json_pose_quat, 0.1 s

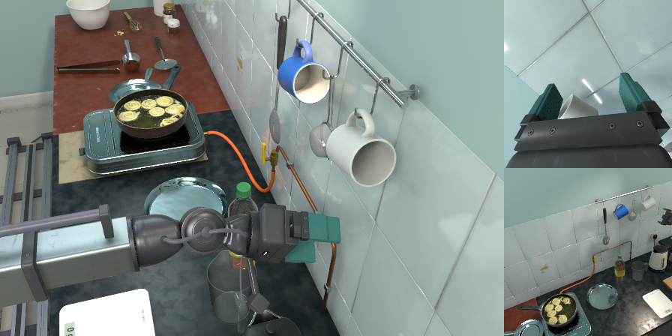R 834 -44 509, 96 -20 -21, -11 43 -90, 94. Base. Camera 573 -504 1084, 24 73 -64, 96 -29 2
{"arm": {"position": [0.834, -0.044, 0.509], "rotation": [0.487, -0.358, 0.690, -0.397], "gripper": 0.094}, "base": [0.000, 0.000, 0.000]}

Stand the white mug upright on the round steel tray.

{"arm": {"position": [0.846, -0.040, 0.554], "rotation": [0.527, -0.467, 0.514, -0.490]}}
